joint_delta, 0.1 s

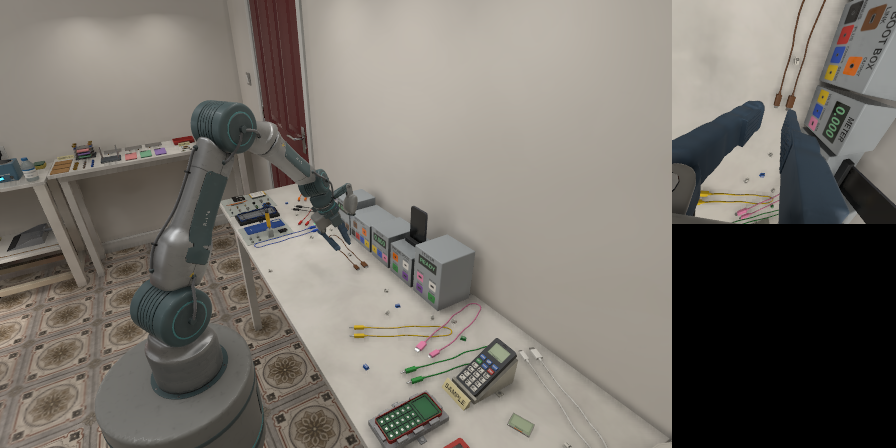R joints -27 28 106 -25 27 143, 593 233 119, 39 -2 -92, 92 -9 39, 26. Torso joints 142. Base. Camera 50 -740 776, 41 78 -47, 87 -49 -5

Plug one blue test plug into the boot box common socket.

R506537485484479514500 B500500500
